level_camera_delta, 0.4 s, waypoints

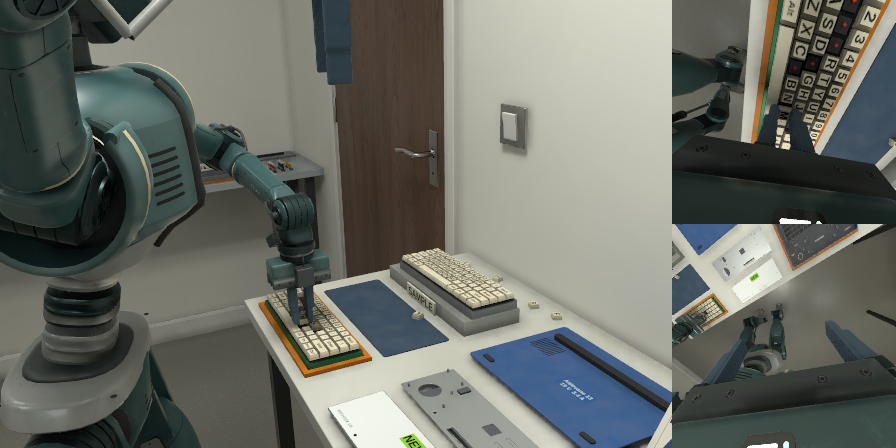R -6 48 600, 0 100 0, 10 0 -99, 110. L -98 550 1095, 0 100 0, 93 0 37, 17. Base. Camera 599, -2 32 95, 100 6 0

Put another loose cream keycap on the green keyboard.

R500500500 L500502501500499500493 B500500500
